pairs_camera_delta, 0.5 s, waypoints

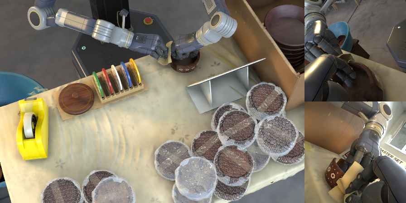R 46 -170 1695, 61 49 63, 76 -12 -64, 0, tips 16 35 124, 23 45 124, 6 45 125, -10 44 56, -22 42 50. L 119 -169 1699, 1 50 86, 99 14 -9, 38, tips 16 -23 123, 17 -82 125, 1 -70 125, -10 -37 59, -21 -37 55. Camera 1408, -2 -51 -86

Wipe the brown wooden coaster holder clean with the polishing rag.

R: position x=+2 y=-1 z=+0 rotation rx=-0.1 ry=+0.7 rz=+0.9 thumb thumb_x=+4 thumb_y=+33 thumb_z=-15 index index_x=-5 index_y=-13 index_z=-7 middle middle_x=-3 middle_y=-14 middle_z=-9 ring ring_x=+0 ring_y=+0 ring_z=+0 little little_x=+0 little_y=+0 little_z=+0 | L: position x=-4 y=-2 z=+4 rotation rx=-0.3 ry=-6.4 rz=-11.8 grip=+33 thumb thumb_x=-3 thumb_y=+21 thumb_z=+2 index index_x=+5 index_y=-13 index_z=+0 middle middle_x=+4 middle_y=-10 middle_z=+1 ring ring_x=+0 ring_y=+0 ring_z=+1 little little_x=+1 little_y=+0 little_z=+0
